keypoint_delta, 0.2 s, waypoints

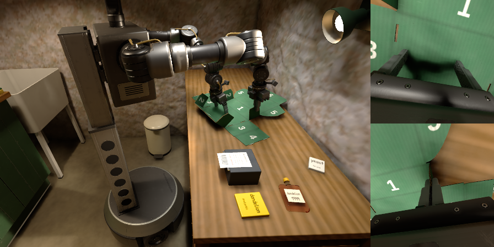R 374 530 910, 10 99 5, 42 0 -91, 3. L 202 581 1006, 29 95 13, 41 0 -91, 100. Base. Camera 598, -1 56 83, 100 2 0

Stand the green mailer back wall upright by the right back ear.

R449488480523495507520495515 L502514504498505499491500506 B500500501
